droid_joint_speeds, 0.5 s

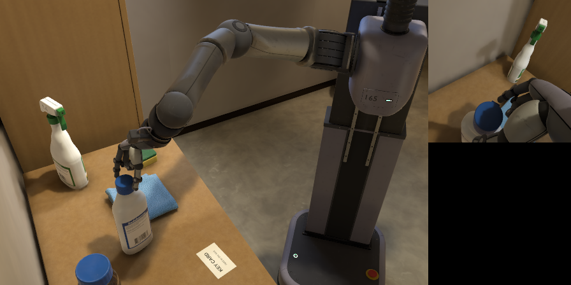R joints 123 52 45 60 79 79 -46, 582 -506 213, 49 -8 -87, -46 -87 -17, 39, tips 13 4 105, 13 75 106, 5 36 63, -9 34 56. Torso joints 784. Camera 1136 -120 839, -73 -25 -63, -30 95 -2

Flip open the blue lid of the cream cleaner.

[-0.01, -0.01, 0.00, -0.02, 0.01, -0.01, -0.01, 0.50, 0.000, 0.000, 0.000, 0.000, 0.000, 0.000, 0.000, 0.000, 0.000, 0.000, 0.000, 0.000, 0.000]
